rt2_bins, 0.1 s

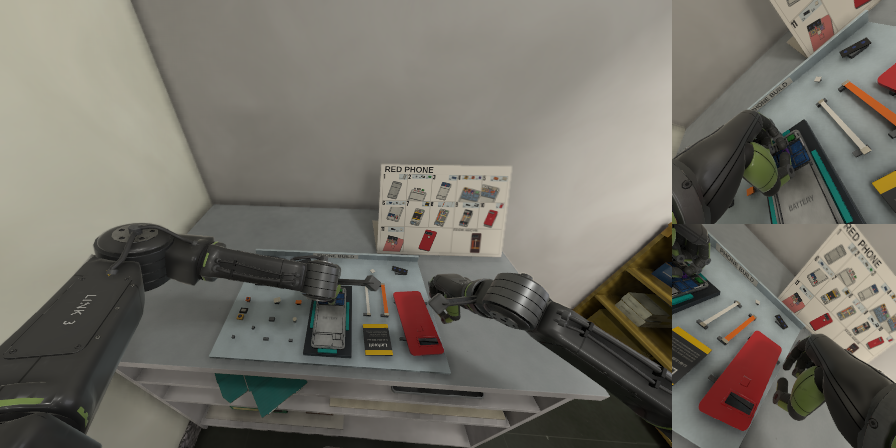R 425 -215 71, 1 1 -100, 99 14 1, 5, tips 17 33 106, 18 61 108, 6 44 75, -10 40 66, -21 39 60. L 477 40 27, 0 0 -100, -100 -2 0, 0, tips 18 -35 106, 19 -55 108, 7 -43 69, -10 -41 61, -21 -40 55. Base. Camera 109 5 559, 79 6 -61, 7 -100 0

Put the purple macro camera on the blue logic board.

0 128 128 128 128 128 128 242 128 128 128 128 128 128 128 128 128 128 128 128 128 128 128 128 128 128 128 128 128 252 128 130 128 128 126 128 128 128 128 128 128 128 128 128 128 128 128 128
